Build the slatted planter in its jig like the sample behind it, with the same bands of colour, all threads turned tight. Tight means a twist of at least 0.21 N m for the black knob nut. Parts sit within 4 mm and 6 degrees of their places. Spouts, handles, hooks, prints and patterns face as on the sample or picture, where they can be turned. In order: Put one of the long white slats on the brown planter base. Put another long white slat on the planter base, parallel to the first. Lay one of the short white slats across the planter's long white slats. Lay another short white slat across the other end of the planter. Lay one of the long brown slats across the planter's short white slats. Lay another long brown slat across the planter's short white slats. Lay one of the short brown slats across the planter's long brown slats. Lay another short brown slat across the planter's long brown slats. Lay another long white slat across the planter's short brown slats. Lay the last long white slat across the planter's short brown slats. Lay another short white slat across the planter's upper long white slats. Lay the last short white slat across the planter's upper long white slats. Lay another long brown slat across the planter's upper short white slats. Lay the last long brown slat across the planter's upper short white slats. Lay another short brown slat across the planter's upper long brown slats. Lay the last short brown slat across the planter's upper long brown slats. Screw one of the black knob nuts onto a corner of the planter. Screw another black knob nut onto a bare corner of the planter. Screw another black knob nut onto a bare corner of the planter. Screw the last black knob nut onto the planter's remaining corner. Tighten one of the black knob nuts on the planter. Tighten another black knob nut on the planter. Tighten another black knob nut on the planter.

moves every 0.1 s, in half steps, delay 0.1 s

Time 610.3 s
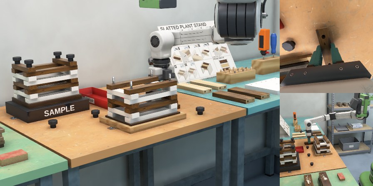C514 R518613694500600500581500558029e581541643

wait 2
R500480500
R499456497
R499426493502498501500
R499408484
R498398471500498500500
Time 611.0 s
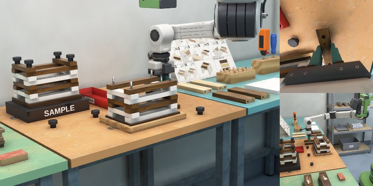C514 R517605693500600500581500559029e583537644

R496400456498496499500
R494408442
R493416430498498499500
R492428417498498499500e525470494
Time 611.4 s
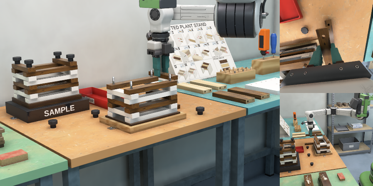C514 R517585685500600501580499560029e588526644

R491442410497496501500e523482493
R489458405
R490476407500498500500
R493504435
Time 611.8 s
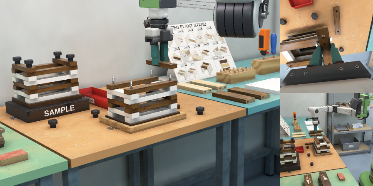C514 R515572667500600500578500562029e593521642

R496522470
R497520492
R499508497
hold
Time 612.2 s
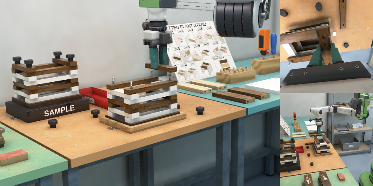C514 R514575658500600500578500562029e594522642

hold
R500508500
R500518500
R500526500
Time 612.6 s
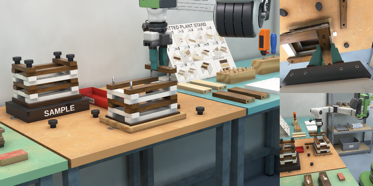C514 R514576658500600500578500562029e594523642

R500528500
R501528498
R501524498500500500519
R500514500
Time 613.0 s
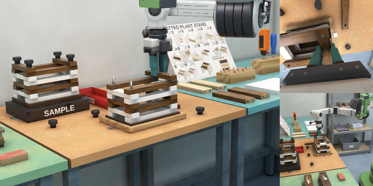C514 R514582658500600500578500562029e594526642

hold
hold
hold
hold
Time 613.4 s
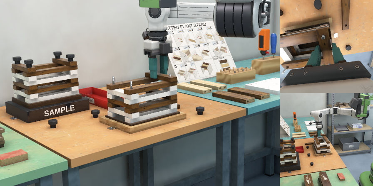C514 R514583658500600500578500562041e594527642

hold
hold
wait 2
R500478500
R502458505
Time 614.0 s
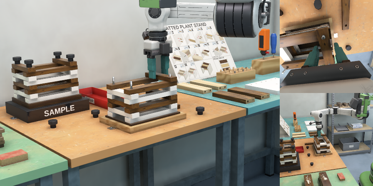C514 R514583658500600500578500562048e594527642

R504444529
R507448556
R510474584500502500500
R510506597
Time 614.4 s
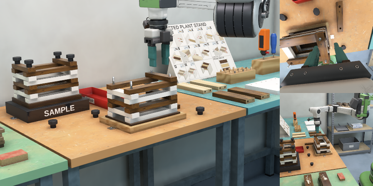C514 R515572666500600500578500562048e594521642

R510540597500504500500
R509560590
R509580575500504500500
R507592561
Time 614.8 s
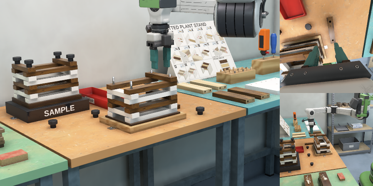C514 R517581686500600499580500560048e588524644

R505600542502502501500
R501600527502502501500
R500580513
R499554506
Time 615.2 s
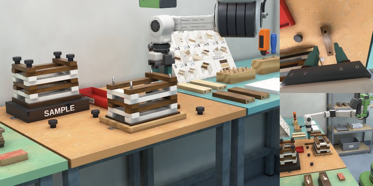C514 R518601694500600499581501559048e584533644

R501526503
hold
hold
hold
R502512496
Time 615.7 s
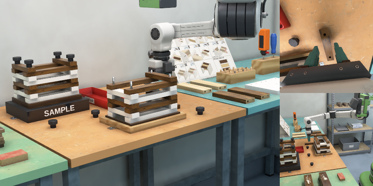C514 R518606694500600500581500559048e582537644

R505526494500498500500
R508538493500496500500e508528493
R507542494500494500500
R503540495
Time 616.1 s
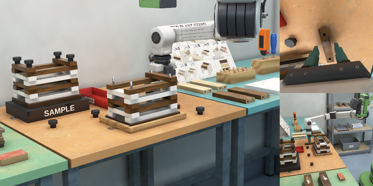C514 R519611693500600500580500560048e583540643

R501530498
R500516500
hold
hold
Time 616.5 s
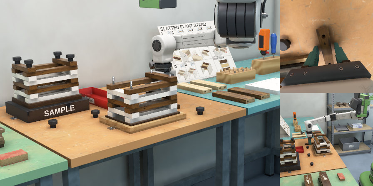C514 R519617693500600500579500561048e583544642

R501498498500500500460
R501498498500500500460
R500498500500500500460
hold
R500500500500500500460
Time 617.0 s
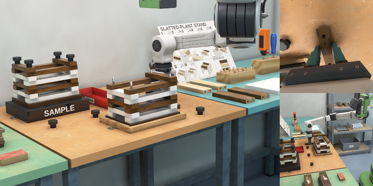C514 R519617693500600500579500561036e583544642

hold
hold
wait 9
R498482499
R499458497
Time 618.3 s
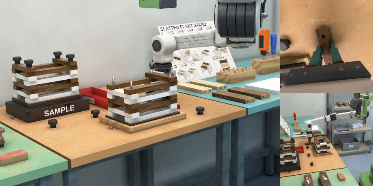C514 R519617693500600500579500561029e583544642

R497426497
R497404492
R491392487
R488392479
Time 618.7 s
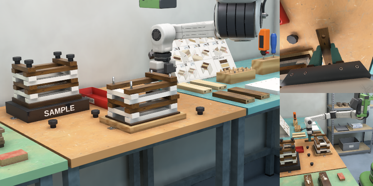C514 R518604692500600500579500561029e585537643

R481396469
R477400459
R469408448500498500500
R461418438
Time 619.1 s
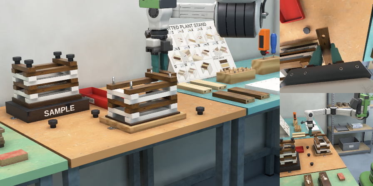C514 R515582686500600500579500561029e586525644

R454432428
R449446419e473478505
R445462413e473488505
R443474410
